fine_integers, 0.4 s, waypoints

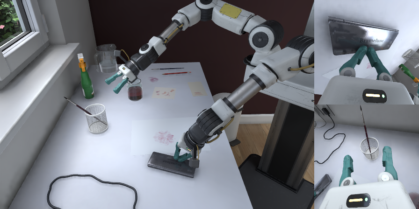R 540 -545 180, 85 -21 -48, -24 -97 0, 72. L 539 -196 32, 20 -41 -89, 39 -80 46, 0. Camera 984 167 635, -57 -60 -56, -71 71 -3
54025,-54470,18034,25847,-3166,15219,7173,53888,-19579,3153,26050,6055,1497,0

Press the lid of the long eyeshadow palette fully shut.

54177,-54498,17870,25929,-3134,15133,7173,53864,-19522,1774,26104,6088,1460,8
